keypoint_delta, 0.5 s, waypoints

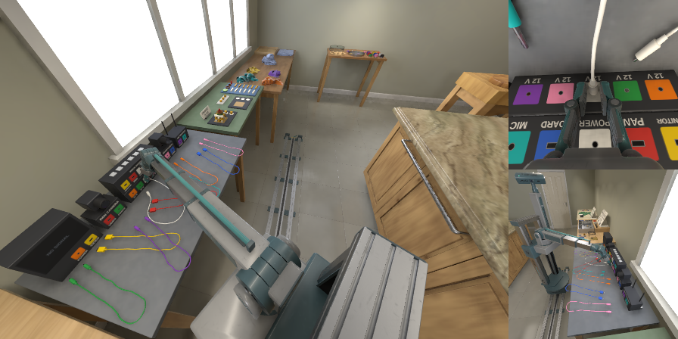R -618 752 648, -48 87 12, -25 0 -97, 20. Base. Camera 805, 0 73 69, 100 0 0

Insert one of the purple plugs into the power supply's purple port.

R512481491499499504497499495 B500500500
